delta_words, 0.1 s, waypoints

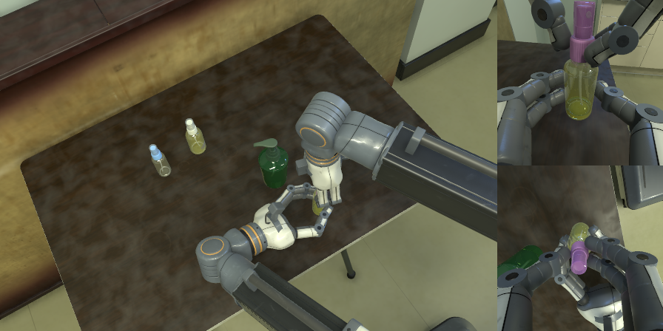R 68 840 404, 4 100 2, 25 1 -97, 15, tips 0 -19 145, 12 13 146, -12 13 147. L 65 896 401, 82 21 53, 54 -1 -84, 26, tips 0 21 145, 12 -21 146, -12 -22 146. Camera 983, -8 87 48, 100 9 0

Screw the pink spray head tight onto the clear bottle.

R right 1 tipaway 1 cw 28 tipleft 1 close 2t500500500i500495500m500500500 L up 1 ccw 1 close 15t500481493i500515495m500516495
